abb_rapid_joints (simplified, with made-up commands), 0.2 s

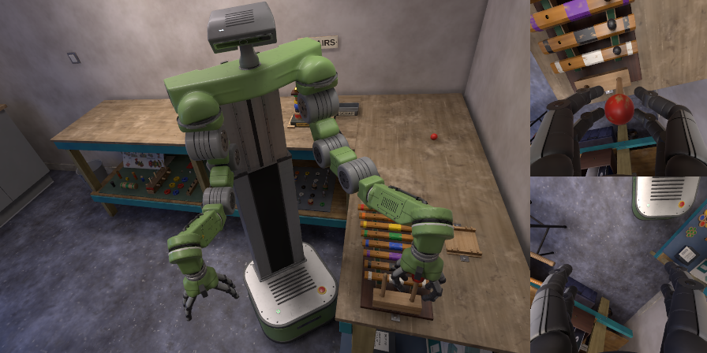R joints 28 -36 91 63 105 165 -13, 387 -362 101, 0 0 -100, 0 100 0, 126, tips 18 -74 147, 18 74 147, -18 74 147, -18 -74 147. L joints -4 31 51 29 122 146 -18, 636 159 139, -1 0 -100, 81 59 -1, 42, tips 19 29 147, 18 -29 147, -18 -29 147, -18 29 147. Torso joints 698. Base. Camera 963 -277 955, -75 21 -62, 38 91 -15
T_ROB_R: MoveAbsJ [28.2,-35.8,90.9,63.2,104.8,164.9,-13.4], v10, fine, tool0;
T_ROB_R: g_MoveTo 126.1;
T_ROB_R: Set_thumb [18.4,-73.8,146.7];
T_ROB_R: Set_index [18.4,73.7,146.7];
T_ROB_R: Set_middle [-18.4,73.7,146.7];
T_ROB_R: Set_ring [-18.4,-73.7,146.7];
T_ROB_L: MoveAbsJ [-3.9,31.4,51.0,29.0,121.6,145.8,-18.2], v10, fine, tool0;
T_ROB_L: g_MoveTo 42.2;
T_ROB_L: Set_thumb [18.5,29.3,146.9];
T_ROB_L: Set_index [18.4,-28.9,146.7];
T_ROB_L: Set_middle [-18.4,-28.5,146.6];
T_ROB_L: Set_ring [-18.4,28.6,146.7];
Set_torso [697.6];
Set_base [0.0,0.0,0.0];

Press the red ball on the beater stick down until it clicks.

T_ROB_L: MoveAbsJ [-3.6,29.5,47.2,33.0,124.6,141.9,-15.4], v200, fine, tool0;
T_ROB_L: Set_thumb [18.5,29.9,146.8];
T_ROB_L: Set_index [18.4,-28.4,146.6];
T_ROB_L: Set_middle [-18.4,-27.8,146.0];
T_ROB_L: Set_ring [-18.4,28.8,146.7];
Set_base [0.0,0.1,0.0];
